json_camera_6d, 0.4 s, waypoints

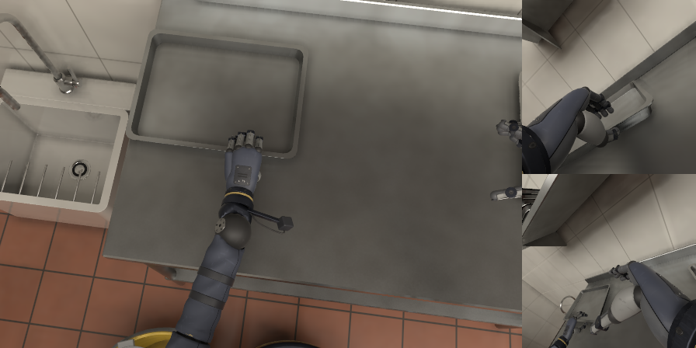R 388 -22 779, -93 -13 35, 22 -95 21, 96, tips 15 -12 123, 21 106 124, 4 106 125, -13 107 122, -28 104 102. L -14 -53 1095, 8 -38 92, -10 92 39, 30, tips 15 -24 124, 21 -69 125, 4 -70 125, -12 -70 122, -27 -72 109. Camera 1916, 0 -31 -95
{"right": {"position": [0.388, -0.022, 0.779], "rotation": [-0.309, -0.276, -0.910, 0.217, -0.952, 0.215], "gripper": 0.096, "thumb": [0.015, -0.012, 0.123], "index": [0.021, 0.106, 0.124], "middle": [0.004, 0.106, 0.125], "ring": [-0.013, 0.107, 0.122], "little": [-0.028, 0.104, 0.102]}, "left": {"position": [-0.014, -0.053, 1.095], "rotation": [0.992, 0.124, -0.036, -0.101, 0.917, 0.385], "gripper": 0.030, "thumb": [0.015, -0.024, 0.124], "index": [0.021, -0.069, 0.125], "middle": [0.004, -0.070, 0.125], "ring": [-0.012, -0.070, 0.122], "little": [-0.027, -0.072, 0.109]}}

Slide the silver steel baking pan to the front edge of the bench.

{"right": {"position": [0.388, -0.022, 0.779], "rotation": [-0.309, -0.276, -0.910, 0.217, -0.952, 0.215], "gripper": 0.096, "thumb": [0.015, -0.012, 0.123], "index": [0.021, 0.106, 0.124], "middle": [0.004, 0.106, 0.125], "ring": [-0.013, 0.107, 0.122], "little": [-0.028, 0.104, 0.102]}, "left": {"position": [-0.013, -0.053, 1.111], "rotation": [0.992, 0.124, -0.036, -0.101, 0.917, 0.385], "gripper": 0.015, "thumb": [0.015, -0.031, 0.124], "index": [0.021, -0.060, 0.125], "middle": [0.004, -0.061, 0.125], "ring": [-0.012, -0.061, 0.122], "little": [-0.027, -0.063, 0.109]}}
